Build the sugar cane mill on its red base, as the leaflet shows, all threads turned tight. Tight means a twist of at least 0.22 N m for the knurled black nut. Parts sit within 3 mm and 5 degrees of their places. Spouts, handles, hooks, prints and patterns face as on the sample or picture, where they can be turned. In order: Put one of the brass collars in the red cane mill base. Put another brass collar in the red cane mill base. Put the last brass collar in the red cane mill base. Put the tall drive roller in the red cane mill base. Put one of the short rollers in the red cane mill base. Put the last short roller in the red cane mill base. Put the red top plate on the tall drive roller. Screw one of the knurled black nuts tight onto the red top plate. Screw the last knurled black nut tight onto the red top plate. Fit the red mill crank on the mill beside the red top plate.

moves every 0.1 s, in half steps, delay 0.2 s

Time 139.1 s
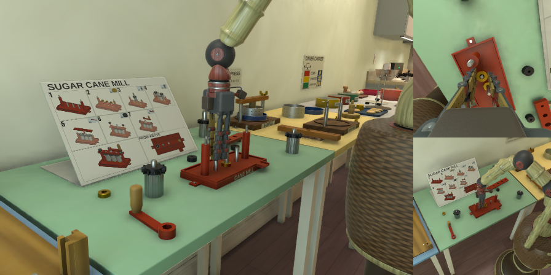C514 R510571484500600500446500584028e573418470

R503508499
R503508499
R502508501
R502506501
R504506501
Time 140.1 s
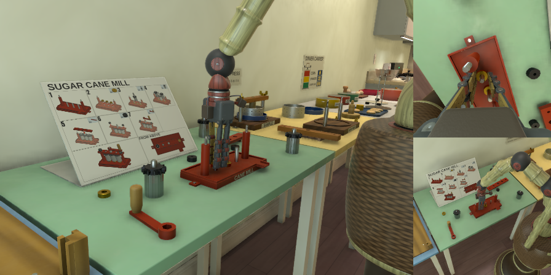C514 R510577483500600500446500584028e570422470

R504506499
R503504499
R503502499
hold
R504502501
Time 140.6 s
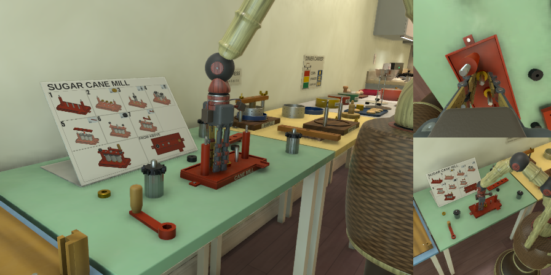C514 R510579483500600500446500584028e569423471

hold
hold
R502496501
hold
hold
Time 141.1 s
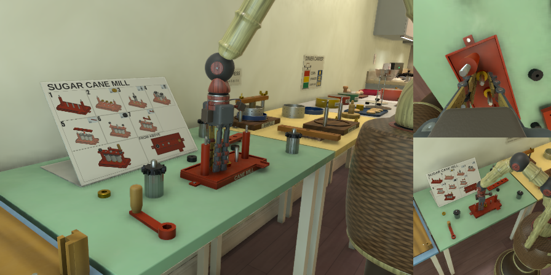C514 R510579483500600500446500584028e569423471

hold
hold
R504496499500500500515
hold
hold
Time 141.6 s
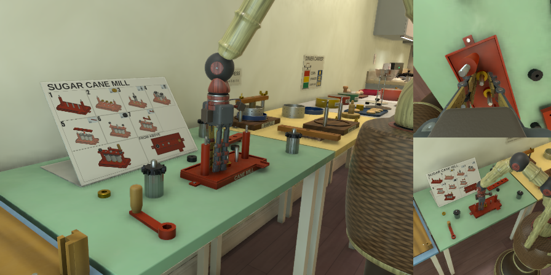C514 R510579484500600500446500584028e569423471

hold
hold
hold
hold
hold
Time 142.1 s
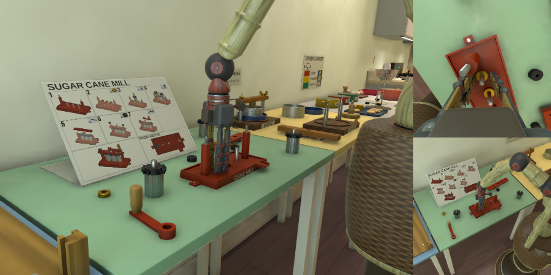C514 R510579483501600500446500584044e569423471

hold
R502490501
R504476501
R504448501
R504424499
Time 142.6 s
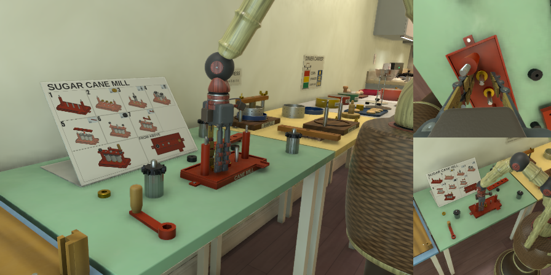C514 R510577484500600500446500584044e570422471

R503402499
R503394499
R501390498
R492394493
R465412478
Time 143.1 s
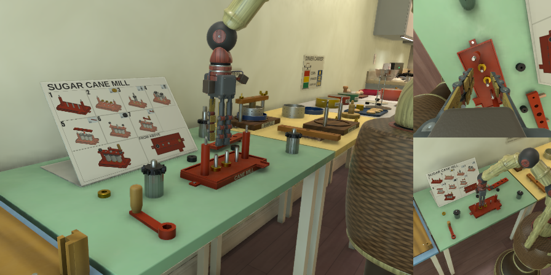C514 R510553483500600500446500584044e583408468

R439436463
R419464452
R410484447
R411500445
R413508446
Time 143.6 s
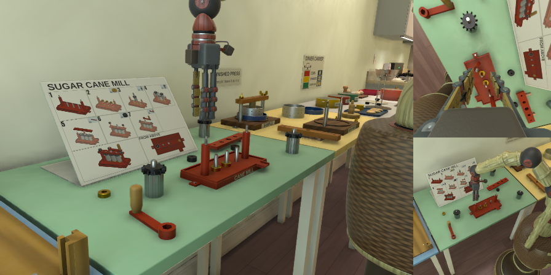C514 R493539474501600500446501584044e578409463

R416516447
R416522447
R416528447
R416534449
R418540450
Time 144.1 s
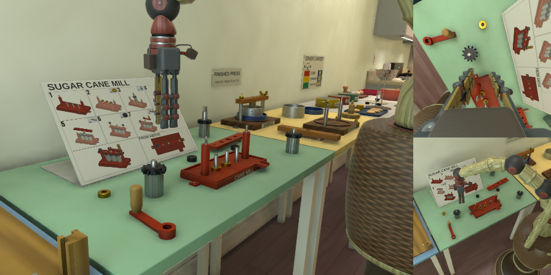C514 R469544460501600500446501584044e561423457

R421546453
R425552454
R430560458
R437568462
R449574469
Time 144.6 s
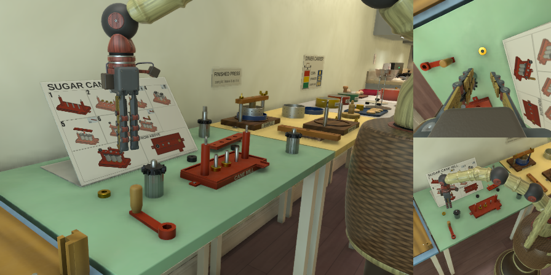C514 R447558447502600500446501584044e544446451

R471570480
R488558492
R498534499
R504514501
hold
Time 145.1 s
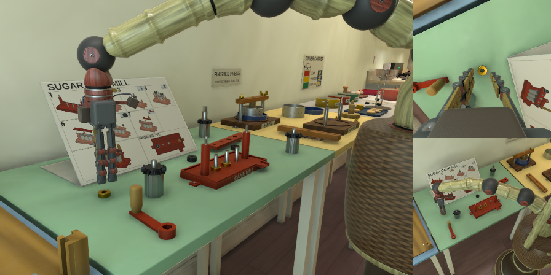C514 R439575442501600500446501584044e537465448

hold
hold
hold
hold
hold
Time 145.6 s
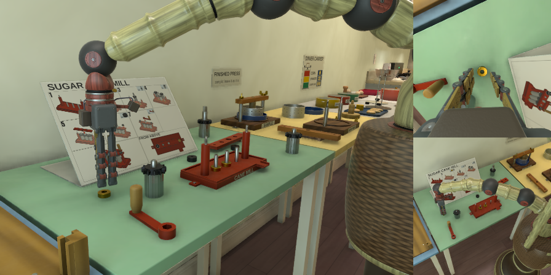C514 R439575442501600500446500584044e537465448

hold
hold
R504502499
R503508499
R503518499
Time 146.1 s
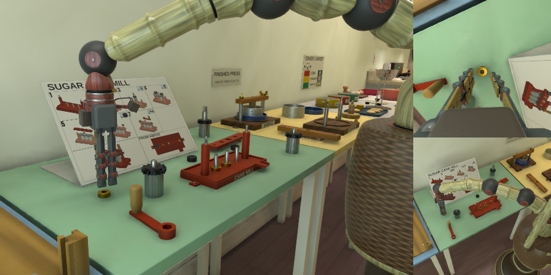C514 R439576442500600500446500584044e537465448

R504524501
R506528502
R504524501
R504512499
R504504499
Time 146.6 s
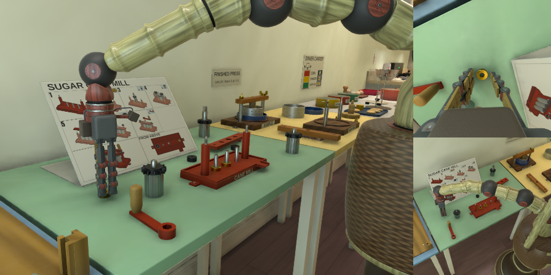C514 R439583443501600500446501584044e536470448

hold
hold
hold
R504496499500500500476
hold
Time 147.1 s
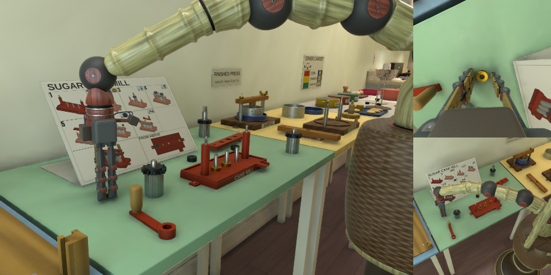C514 R439584442501600500446500584044e536471448

hold
hold
hold
hold
hold
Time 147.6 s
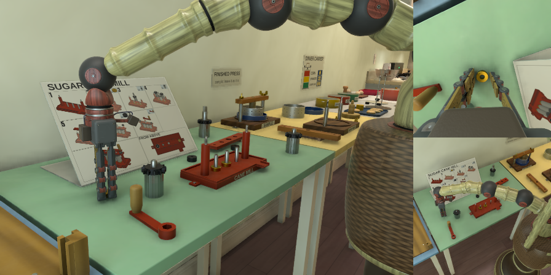C514 R439584442501600500446500584033e536471448

hold
hold
hold
hold
hold
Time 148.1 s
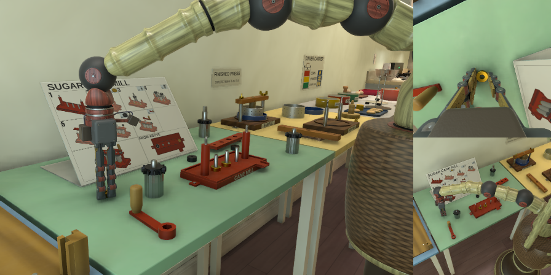C514 R439584442501600500446501584029e536471448

R504490501
R506482502
R506462502
R506436500
R511412506
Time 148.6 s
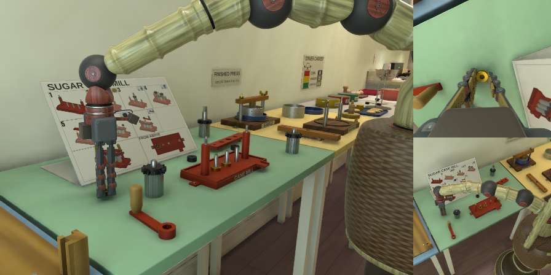C514 R439581443501600500446500584029e536469448

R523402514
R538404525
R552410534
R563422544
R572434551
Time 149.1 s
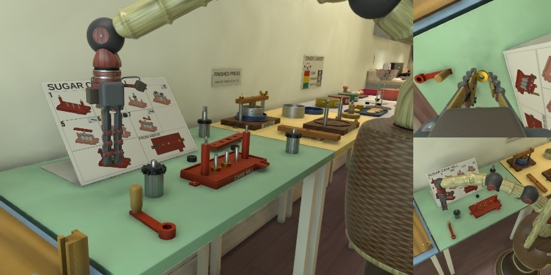C514 R447556448500600500446500584029e544447451

R579448555
R582458559
R584466559
R587472560
R589478561
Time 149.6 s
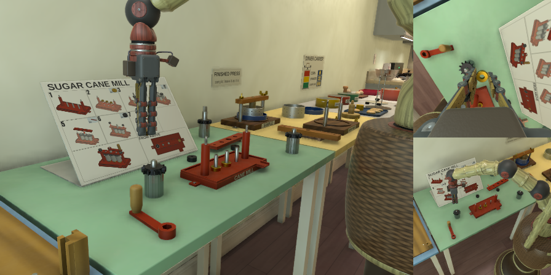C514 R468545463500600499446500584029e559425458

R589484563
R587490562
R587496562
R589502563
R589506563
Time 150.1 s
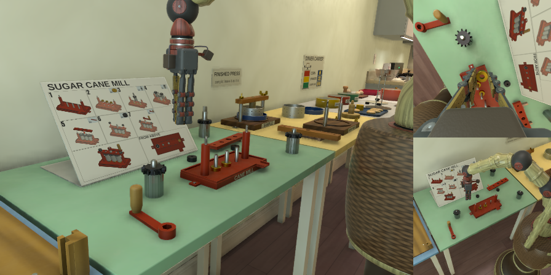C514 R488543477500600499446500584029e574412465

R587512560
R586516560
R586524560
R584530559
R579542554
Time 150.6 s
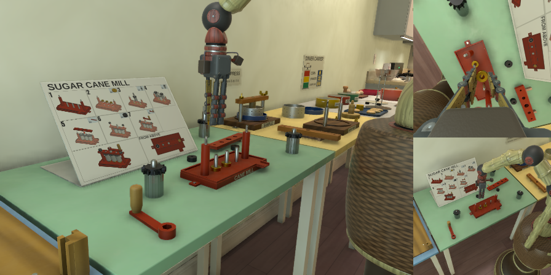C514 R511547494500600499446501584029e586407472

R570552548
R555558537
R536556525
R519544513
R509524505
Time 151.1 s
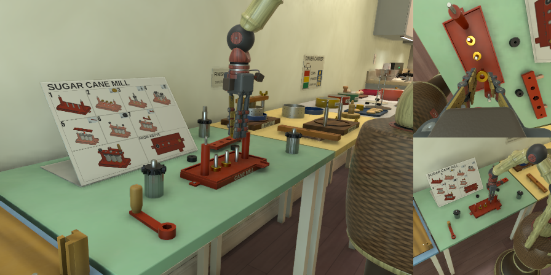C514 R527563505501600499446501584029e587410479

R504506501
hold
hold
hold
hold
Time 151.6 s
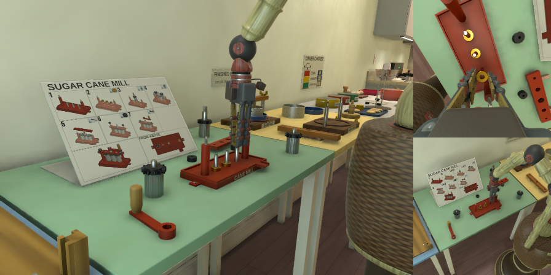C514 R528565505501600500446501584029e585412480

hold
hold
R503496499
hold
hold
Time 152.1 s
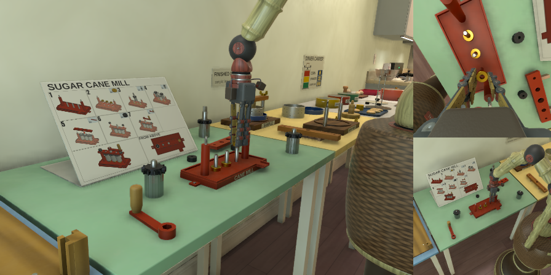C514 R528565505501600500446501584029e585412480

hold
hold
hold
hold
R503498499
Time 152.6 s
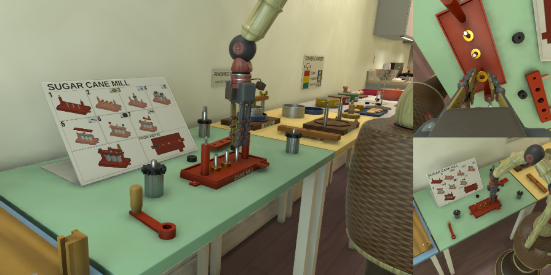C514 R528565505501600500446501584029e585412480

R501500498
R501504498
R503506499
R504508499
R504508499
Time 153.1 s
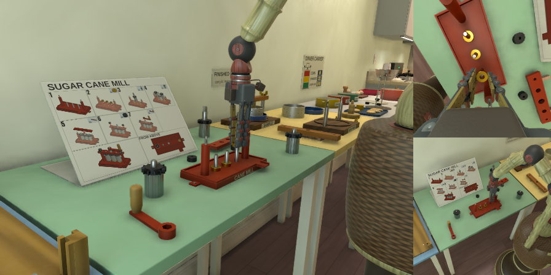C514 R527567505501600500446501584029e584412480

R504508499
R504508501
R504508501
R502508501
R503508499
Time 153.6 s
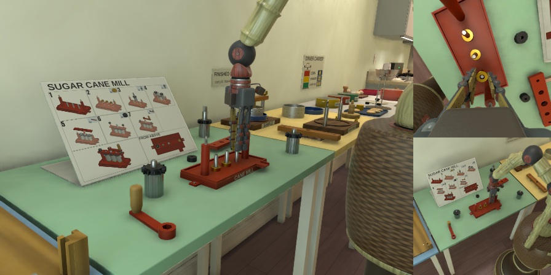C514 R527570505501600500446501584029e583414481

R503508499
R504508499
R504506501
R504506501
R502508501
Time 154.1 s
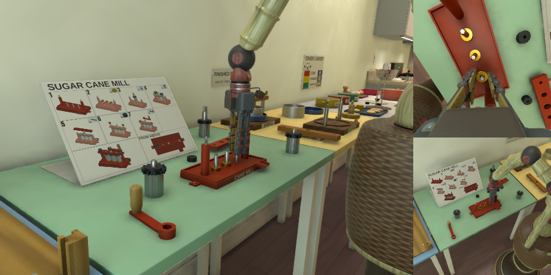C514 R527573505501600500446501584029e581416482

R503508499
R503506499
R502506501
R502508501
R502508501
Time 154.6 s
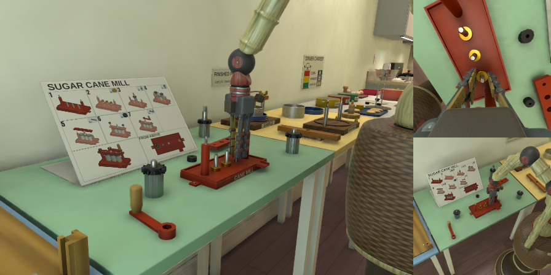C514 R527576505501600500446501584029e580418482

R504508499
R504508499
R504508499
R502506501
R502502501
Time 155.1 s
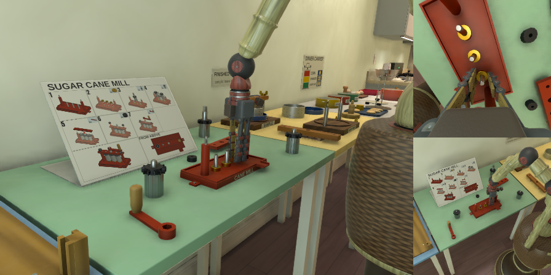C514 R527579505501600500446501584029e578420483

hold
hold
R502496501
hold
hold
